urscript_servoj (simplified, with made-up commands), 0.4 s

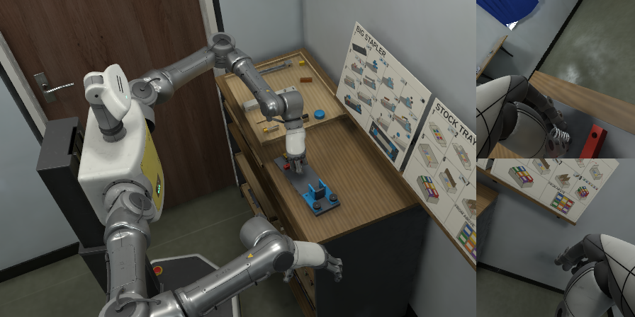R joints 49 104 -41 111 -91 58 -150, 532 -421 253, 0 0 -100, 100 -1 0, 104, tips 9 -10 133, 25 112 135, 7 113 135, -11 113 131. L joints 66 60 -72 114 96 -46 -42, 583 118 48, 17 -3 -98, 16 99 0, 8, tips 16 -37 134, 26 -61 135, 7 -63 135, -12 -47 60. Torso joints 713. Base. Camera 442 -1110 1428, -3 69 -72, 99 -9 -13
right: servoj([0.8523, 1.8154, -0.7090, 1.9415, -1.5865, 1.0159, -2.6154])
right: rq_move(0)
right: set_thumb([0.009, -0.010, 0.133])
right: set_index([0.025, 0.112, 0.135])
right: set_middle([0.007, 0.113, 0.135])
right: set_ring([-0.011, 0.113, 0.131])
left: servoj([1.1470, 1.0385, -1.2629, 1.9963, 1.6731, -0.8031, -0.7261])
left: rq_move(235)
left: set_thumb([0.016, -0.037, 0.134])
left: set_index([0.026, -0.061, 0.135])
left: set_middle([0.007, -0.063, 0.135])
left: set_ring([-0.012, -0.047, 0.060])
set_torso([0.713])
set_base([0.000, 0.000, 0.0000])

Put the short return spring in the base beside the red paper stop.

right: servoj([0.8525, 1.8154, -0.7088, 1.9405, -1.5857, 1.0161, -2.6165])
left: servoj([1.1360, 1.0302, -1.2681, 1.9895, 1.6614, -0.7940, -0.7301])
left: rq_move(255)
left: set_thumb([0.014, -0.051, 0.129])
left: set_index([0.024, -0.054, 0.133])
left: set_middle([0.006, -0.055, 0.133])
set_base([0.000, 0.000, -0.0004])
